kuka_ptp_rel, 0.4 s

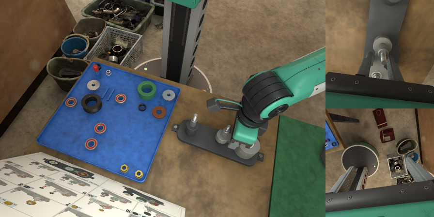R joints 117 76 -84 122 -66 113 -128, 398 -379 1161, 0 0 -100, 0 -100 0, 110. L joints 110 71 -123 116 -90 74 139, 490 396 897, 0 0 -100, -99 -11 0, 32. Torso joints 604. Camera 822 317 1472, -48 -20 -85, -44 89 4

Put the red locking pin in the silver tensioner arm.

R: PTP_REL {A1 -0.16, A2 0.10, A3 -0.10, A4 0.11, A5 -0.18, A6 -0.18, A7 -0.07}
L: PTP_REL {A1 6.16, A2 0.68, A3 2.63, A4 1.35, A5 4.49, A6 6.95, A7 -0.40}
SET_torso({t1 1.7})
